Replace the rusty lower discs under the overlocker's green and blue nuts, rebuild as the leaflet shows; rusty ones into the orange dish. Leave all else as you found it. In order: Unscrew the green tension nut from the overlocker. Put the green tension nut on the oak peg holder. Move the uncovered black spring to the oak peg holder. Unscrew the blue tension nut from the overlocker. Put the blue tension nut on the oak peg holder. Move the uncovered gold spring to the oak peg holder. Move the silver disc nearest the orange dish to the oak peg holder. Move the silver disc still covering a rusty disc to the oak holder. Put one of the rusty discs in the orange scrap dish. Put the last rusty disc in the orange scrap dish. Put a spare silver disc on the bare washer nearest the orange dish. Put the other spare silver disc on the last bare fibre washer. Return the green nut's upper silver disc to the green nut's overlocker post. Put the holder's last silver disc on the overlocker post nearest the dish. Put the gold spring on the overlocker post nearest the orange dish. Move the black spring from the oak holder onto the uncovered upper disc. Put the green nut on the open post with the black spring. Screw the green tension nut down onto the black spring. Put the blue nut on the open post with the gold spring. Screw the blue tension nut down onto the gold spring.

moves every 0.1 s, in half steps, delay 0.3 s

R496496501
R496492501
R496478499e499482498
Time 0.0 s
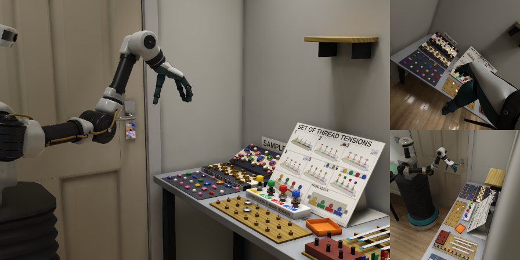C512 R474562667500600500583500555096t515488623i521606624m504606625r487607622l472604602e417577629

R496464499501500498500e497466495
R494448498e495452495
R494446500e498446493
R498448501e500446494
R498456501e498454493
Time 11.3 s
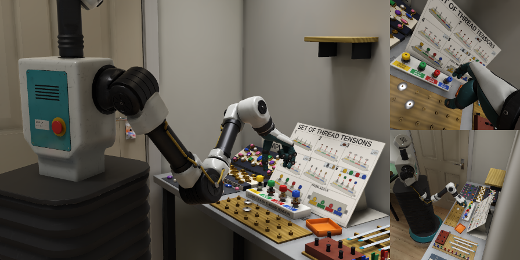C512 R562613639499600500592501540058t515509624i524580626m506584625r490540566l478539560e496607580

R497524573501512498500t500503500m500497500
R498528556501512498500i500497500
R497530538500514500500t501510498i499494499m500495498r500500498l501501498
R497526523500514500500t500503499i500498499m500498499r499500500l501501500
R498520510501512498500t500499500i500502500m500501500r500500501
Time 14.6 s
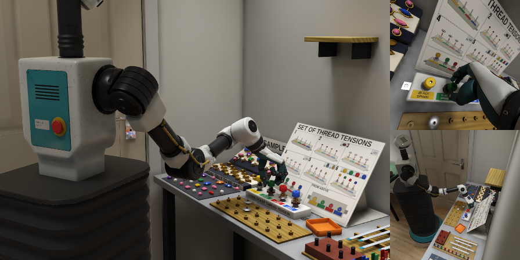C512 R562636666500600500598500519025t515527624i524566625m506568625r490540566l479539560e487599600

Ri500499500m500496500
Ri500500499m500496500
Rt500508499i499495499m500498499r500500499l500500499
Rt501515496i499491497m500495497r500500497l500500497
Rt501515496l501500497
Ri498491497m500494497r500500497
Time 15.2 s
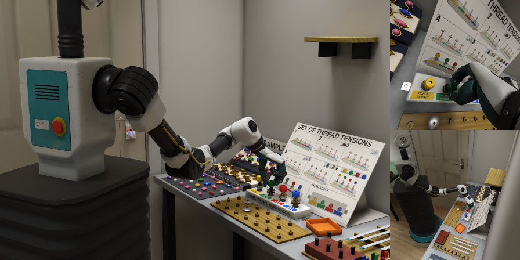C512 R563636666500600500598500519021t515527624i524563625m506562625r490540566l479539560e487599600

Rr500500497l501501498
Rm500494498l500500498
Rr500500497l500500498
Rl500500498
R496496500500486500500r500501497l500501498
R496496500500458500500
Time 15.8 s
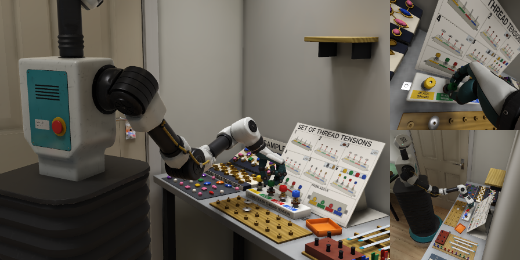C512 R562636666500600500598500519018t515529624i524561625m506562625r490540561l479540555e487599600

R496496498500438500500r500501498l500501498
R496496498501430498500
R496496498501430498500t501514496i499490497r499501498
R496496498500430500500t501513497l500501499
R498496499500446500500t501515496m500493498r500501499
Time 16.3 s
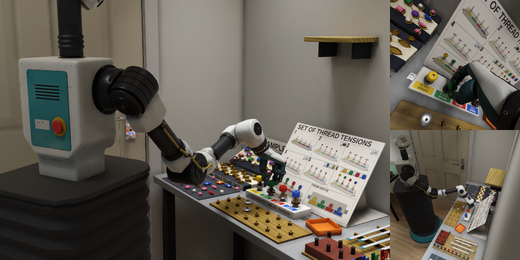C512 R562636666500600500587500550018t515529624i524562625m506562625r490541557l478541552e489602595

R497496501500474500500t502517495i498489497m499492497r500502499
Rt501516495i498491497m499493497
Rt501514496m500495498
R496496498
hold
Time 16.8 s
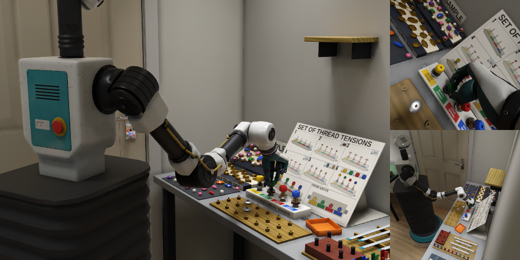C512 R562636666500600500557500582017t515529624i524561626m506562625r490543556l478542551e496602589

hold
Rt501507498i499496499m500497499
Rt500501500i500499500m499500500
Rt500498500i500502500m500502500
Rt500496500i500504500m500504500
Rt500490500i500513500m500511500r500499502l500499501
Rt500490500i500513500m500512500r500496504l501497503
Rt500494500i499509499m500508500r500499505l500499504
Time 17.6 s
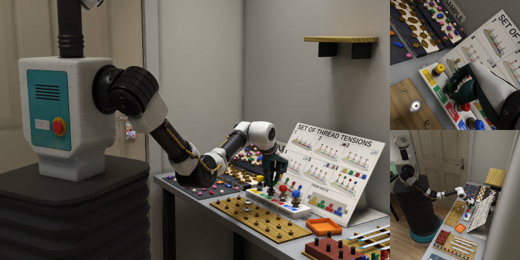C512 R562636666500600500557500582021t515527624i524563626m506564625r490543555l478542551e496603589

Ri499502499r500499503l500499503
Rr500501505l501499505
hold
R492496492l501500504
R485496480r500500502
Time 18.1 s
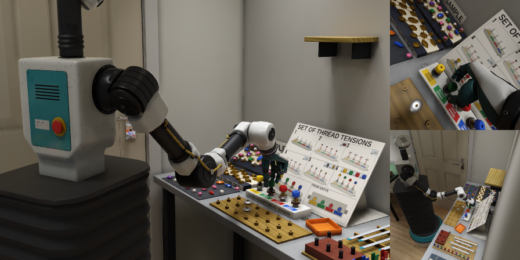C512 R562636666500600500557500582043t515518624i524575625m506576625r490541561l478539556e496603589

R476498479500502500500l500500501
R472496494500504500500r500499501
R469496506500506500500i500499500m501497500r500499501
R470498504500506500500
R471498496499506502500m501491498
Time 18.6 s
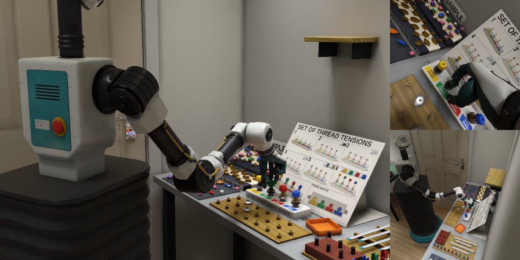C512 R559636663500600500558500581046t515518624i524577625m506581626r490541565l479539560e493606586

R476498490499506502500m500489498
R481498483498508499500m499488498
R486498481498508499500m498490498
R492498479500508500500m498492498
R498498480500508500500
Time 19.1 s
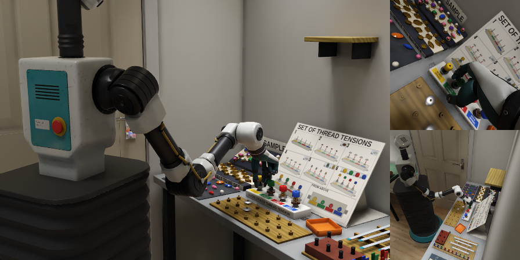C512 R552636663500600500563500578043t515518624i524576625m508577626r490540566l479539560e488609586

R506498476498508499500m498498499
R513502475497508501500m498501500
R518502477497508501500m498504501
R519504480497508501500m499505502
R519504486499508502500m499506502
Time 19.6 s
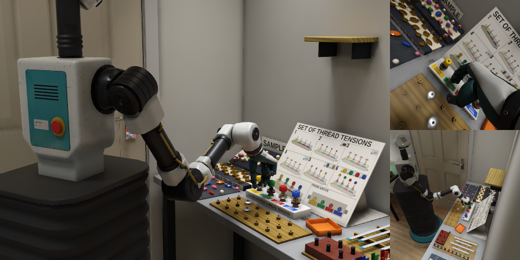C512 R552635658500600501567499574039t515518624i524576625m506568623r490540566l479539560e487610582

R519498495500508500500m501504501
R517498501500508500500
R516498509500508500500i500506501
R515498515498508499500i501508501
R511498520498508499500i501510502
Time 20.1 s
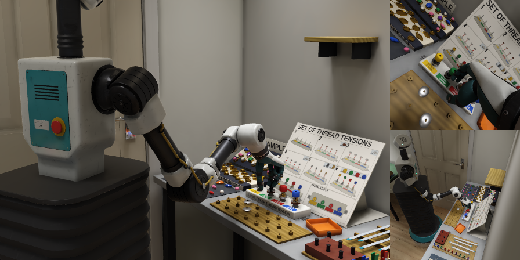C512 R558635655500600501572500569040t515518624i523570624m506575625r490540566l479539560e490610580

R504498526500506500500i502512502
R498498530502506501500i502512501
R491498531500506500500i503507500
R485496530500506500500
R478496530500506500500i502499500
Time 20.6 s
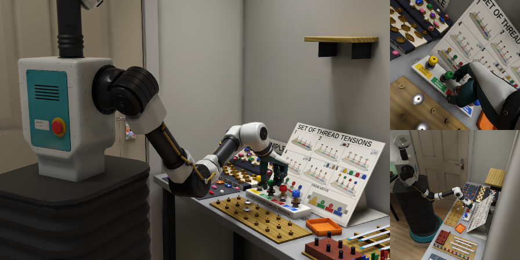C512 R561636659500600500577500564044t515518624i523579626m506575625r490540566l479539560e491607585

R476496525500506500500i501497500
R472496519500506500500i499495500
R471498511500506500500i499495500m501494499
R472498505499506502500i499496500m501491499
R474498495499506502500m500489499
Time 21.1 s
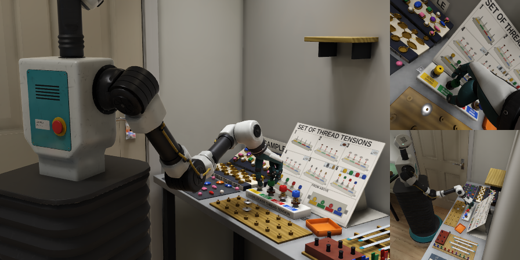C512 R557635666501600500581500559048t515518624i525579626m506582626r490540566l479539560e487605592

R477498488500508500500m499489498
R481498483500508500500m499490498
R488498482500508500500m499492498
R491498481498508499500
R497498477498508499500m498497499
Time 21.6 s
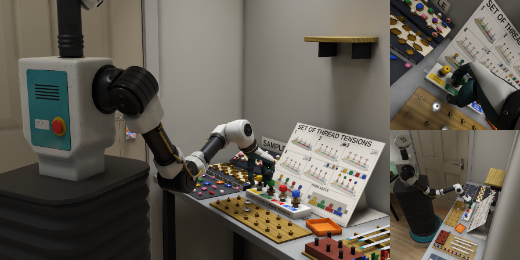C512 R551635666500600501584500554042t515518624i524575626m508574625r490540566l479539560e482607592

R504500471497508501500m498500500
R511502470499508502500m498504501
R516504474499508502500m498506502
R517502481497508501500m499507502
R516498489498508499500m500505501
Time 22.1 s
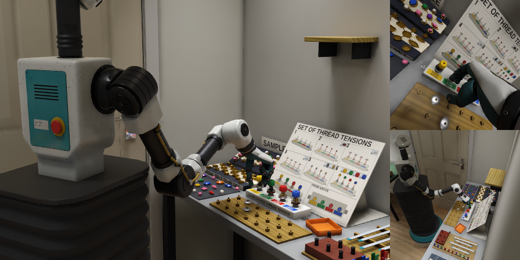C512 R551635660500600501587499549039t515518624i524575626m506568623r490540566l479539560e481610588

R517498496500508500500i499504500m501503501
R519498502500508500500i499506500m501501500
R518498508500508500500i500509500
R518498514500506500500i501512501
R513498521500506500500i502514501
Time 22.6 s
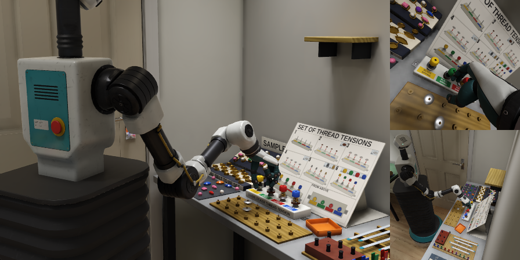C512 R555635657500600500590500543039t515518624i522568624m506575625r490540566l479539560e484609588

R508498527500506500500i503516502
R500498530499506502500i503509501
R494496534500506500500
R491496527500504500500i502499500
Ri501496500
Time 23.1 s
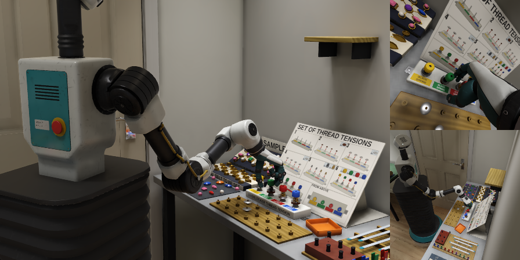C512 R559635661500600500593500537046t515518624i523583626m506575625r490540566l479539560e486605593

R495496502i499493500m501498500
Rm501496500
Ri499496500
R497496507500500500500t500504500i499500499m501499499
R501498518500502500500
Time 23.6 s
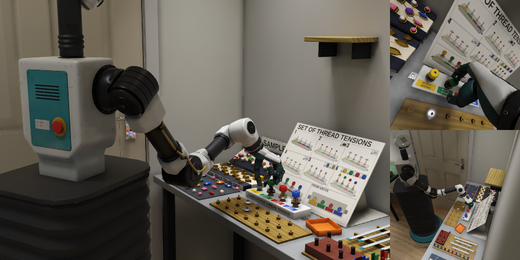C512 R559635665500600500594500535046t515518624i525579626m506578626r490540566l479539560e485604595

R499498523t500504500
R491496520500502500500t500501500i500498500m500498500
R485496515500504500500t501510498i500493500m499494499r500500498l500500498
R480496507t502520495i499488499m499489498r500500497l501500497
R504496506501502498500t502525492i499486498m500486496r500500497
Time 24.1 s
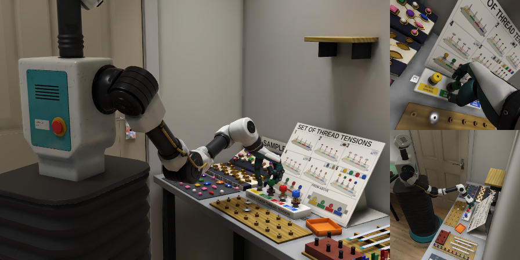C512 R558636669500600500594500534041t515522624i524578625m507577625r490540566l479539560e485601599

R550496506500504500500t501517494i499491498r500500497l501501497
R561496500500504500500t498484504i501504501m500500501r500500502l500500502
R528494490t498478507i501507502r500500502l500500502
R497498481500502500500t497478506m500506503
R490502474498504499500t494481504r500500502l500500502
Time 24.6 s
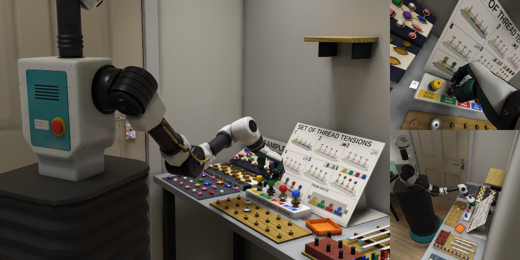C512 R565635671500600500595500531007t518543619i523565624m506564622r490540563l479539556e490596602

R496502470t493486501
R506500472500502500500t492491500l500500501
R514502478500502500500
R518498488500504500500t498502500
R493496486t502506500
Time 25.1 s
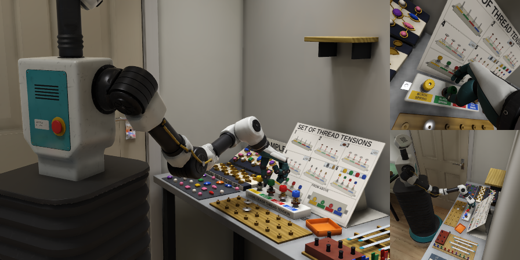C512 R565635666500600500596500528039t514517625i524570625m506570625r490540566l479539560e490599598

R449494472500502500500t503507500
R438496471500502500500
R472496490501504498500
R498498510
R504496521500502500500i500494499
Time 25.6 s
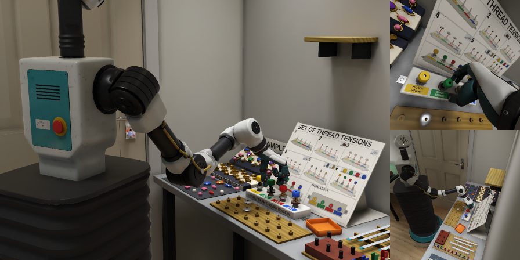C512 R560635660500600500597500526035t515522625i524574626m506570625r490540566l479539560e486605594

R498496525499502502500i500495500
R489496526500502500500i500495500
R487496525500502500500i500494499
R491496522500502500500
R491496522500502500500i500494499
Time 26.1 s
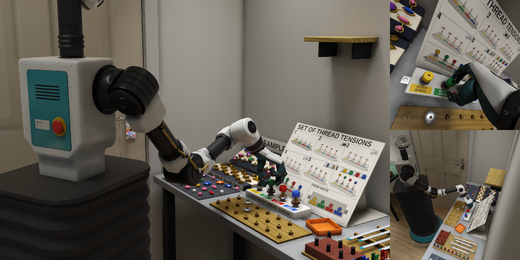C512 R560635664500600500597500523034t515523625i524573626m506570625r490540566l479539560e486602598

R487498520500502500500i500496499m500497499
R483498519500502500500i500501500m500495499
R479496513500504500500i500503501
R505496504i500504501m500494499
R551498498500502500500
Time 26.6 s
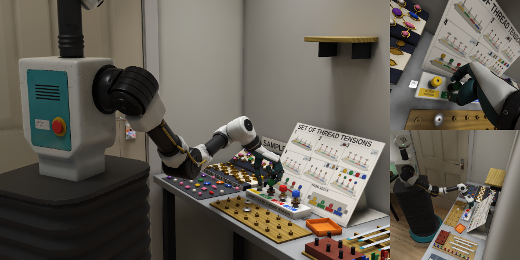C512 R558635670500600500598500520032t515523625i524567625m507574626r490540566l479539560e485599602

R564496493500504500500i500501500m500496499
R529496489m500501500
R496496485500502500500
R487496479500502500500t497503499m500502500
R494498473500504500500t495502499
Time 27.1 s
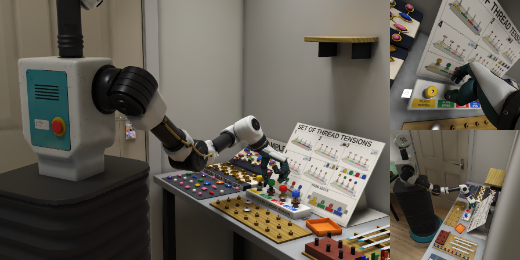C512 R566635670500600500598500518033t518521625i524570626m507568625r490540566l479539560e490594604

R504496471t492500500
R512496472498502499500t489499500
R517498475496502498500t488499500
R496498470496502498500t484502499
R455498459498502499500t481505499
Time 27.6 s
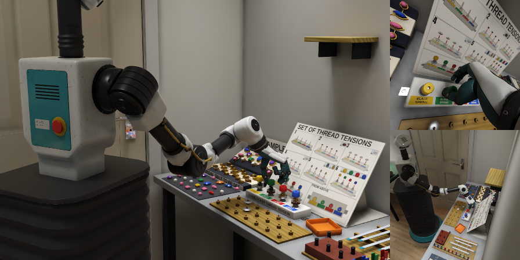C512 R565635667499600501599500515033t526522625i524570626m507570625r490540566l479539560e490598600

R444500463498502499500t479504499
R472496490500502500500t494501499
R497496512t504500500
R505496524498502499500i500497499
R500496526t504499500
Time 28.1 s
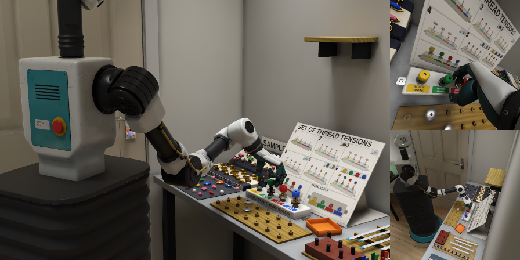C512 R559635660500600501599500512032t509524624i524573626m507570625r490540566l479539560e485603596

R492496525500502500500t502500500i500497499
R496496515
R508492508i500496499
R513492501i500497500m500499500
Ri500500501
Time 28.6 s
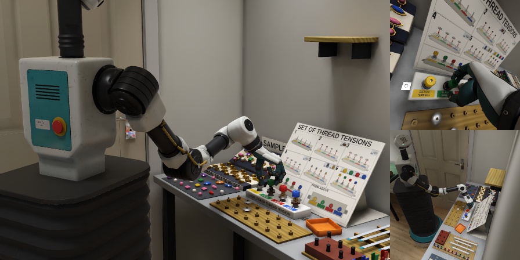C512 R560635666500600500599500510033t515524624i524571625m507571625r490540566l479539560e486599601

Ri500501501
hold
Ri500501500
hold
Rt500504501i500494500m500495500
Ri500494500
Rt500504500i500494500m500495500
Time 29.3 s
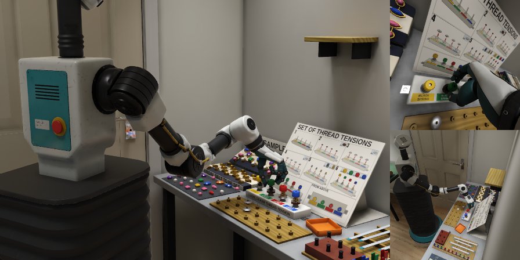C512 R562635666500600500599500510032t515524624i524570626m507571625r490540566l479539560e487598602

Rt500506500i500494500m500495500
Ri500494500m500495500
Rt500501500i500498500m500499500
Rt501505498i499497499m500498499r500500499l500500499
Rt501510497i499495498m499496498r500500497l500500497
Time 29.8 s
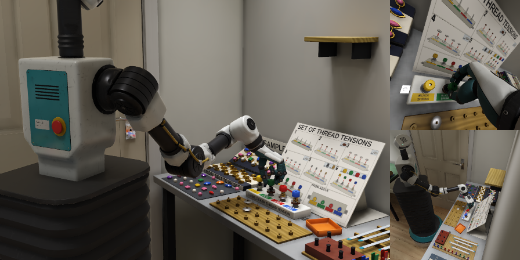C512 R562635666500600500599500510020t515528625i524562626m507564626r490540566l479539560e487598602

Rt501511497i499494498l501500497
Rt501511497i499493498m500495498r500500497
Rr500500497l501501497
Rm500495498r500500497
Rr500500497l500500498
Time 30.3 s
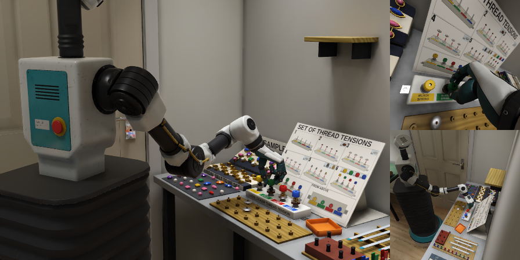C512 R562635666500600500599500510018t515529624i524562626m506563625r490540563l479539557e487598602

Rr500500497l500500498
hold
R497496501
Rr499501498l500501498
hold
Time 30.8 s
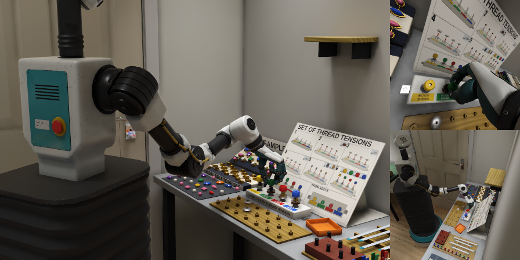C512 R562635666500600500599500510018t515529624i524562626m506563625r491540558l479540553e487598602

hold
R497498501500464500500r500502499l500501499
R497498501500428500500
R496496498502412501500
R496496498502416501500
R498496499501432498500
R497494501501452498500
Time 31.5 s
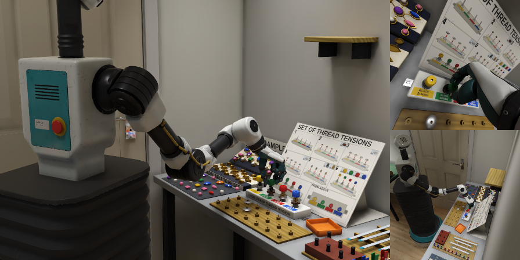C512 R562635666500600500590501543018t514529624i524561626m506563625r490542556l478542551e490602595

R496492500500468500500
R497490501500480500500
R497492501500490500500
hold
R498494499
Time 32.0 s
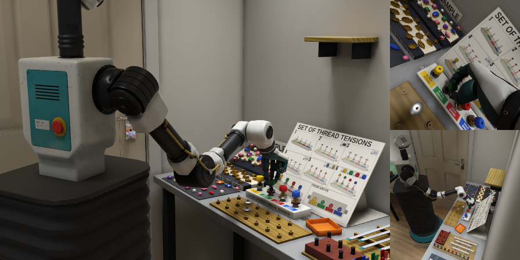C512 R562635666500600500559500581018t514529624i524561626m506563625r490542556l478542551e495602590

hold
R496494498
R496486498
R494478498
R484472502500508500500
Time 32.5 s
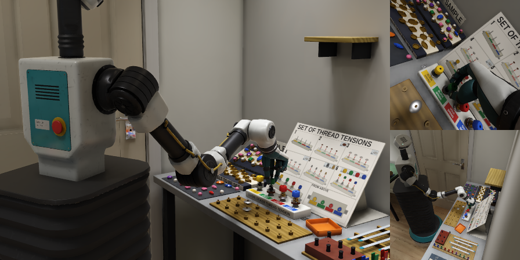C512 R562634667500600500557500582018t514529624i524561626m506563625r490542556l478542551e496602590

R465474505500516500500
R441484510500520500500
R423496512500520500500
R413516515500518500500
R415530516500518500500
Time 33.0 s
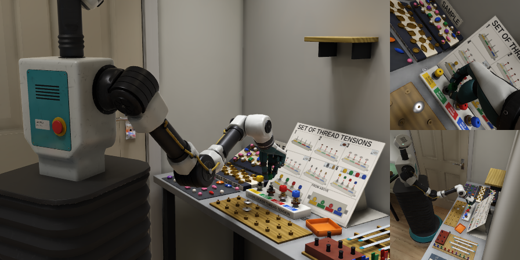C512 R557629667500600500563500578018t514529624i524561626m506563625r490542556l478542551e490604592

R430542511500520500500
R451548507500520500500
R470548504498518499500
R483540504500518500500
R491528501500518500500
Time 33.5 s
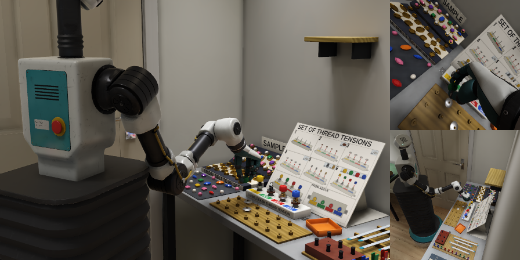C512 R537637671500600500576500565018t514529624i524561626m506563625r490542556l478542551e471609594

R496514500500518500500t503511498m500496499
R496504500
R496498498500504500500
hold
R498496499
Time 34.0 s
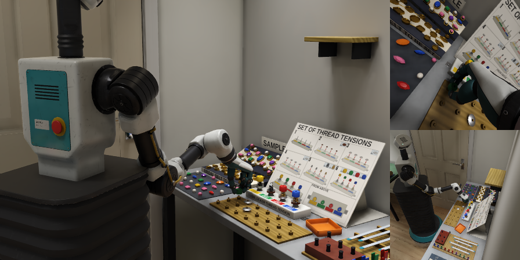C512 R534645672500600500586500551018t515529625i524561626m506563625r490542556l478542551e467609595

Rt500511497i498493498
R500500500
R501504498
R501504498
R499502497
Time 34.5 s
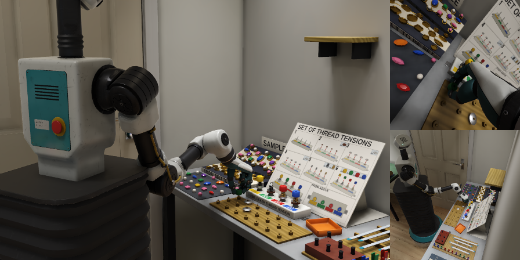C512 R534646672500600500586500551018t515529625i524561626m506563625r490542556l478542551e467609595

R496500498
R496500498
R497502501
R498504499
hold
